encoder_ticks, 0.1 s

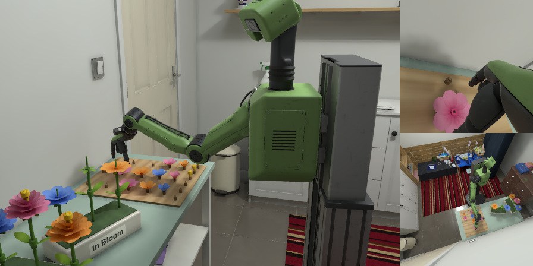R joints 44 23 72 -84 29, 673 -405 83, 0 0 -100, 77 -64 0, 70, tips 15 -11 123, 15 104 124, 6 43 74, -10 40 66. Torso joints 595. Base. Camera 150 945 643, 13 -94 -30, -99 -13 -1
2543,2312,2865,1097,2376,70,15,-11,123,15,104,124,6,43,74,-10,40,66,595,0,0,2048

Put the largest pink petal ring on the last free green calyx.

2542,2306,2838,1129,2364,68,15,-10,124,15,104,125,6,43,75,-10,39,66,595,0,0,2048
